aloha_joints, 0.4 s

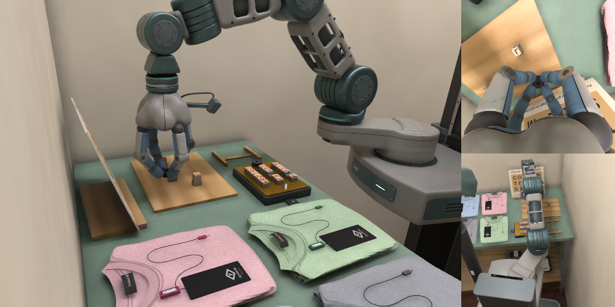R joints 22 -38 35 77 0 68 -16, 655 64 65, 0 0 -100, 85 53 0, 19, tips 0 -19 156, 19 0 156, 0 19 156, -19 0 156. Torso joints 542. Base. Camera 650 702 353, -18 -91 -37, -98 19 2
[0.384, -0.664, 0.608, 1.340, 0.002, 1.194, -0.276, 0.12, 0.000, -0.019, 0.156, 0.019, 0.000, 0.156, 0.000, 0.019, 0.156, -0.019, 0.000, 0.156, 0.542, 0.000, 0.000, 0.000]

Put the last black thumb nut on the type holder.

[0.532, -0.955, 0.369, 1.699, 0.001, 1.070, -0.896, 0.02, 0.000, -0.007, 0.150, 0.001, 0.000, 0.146, 0.000, 0.001, 0.146, -0.001, 0.000, 0.146, 0.542, 0.000, 0.000, 0.000]
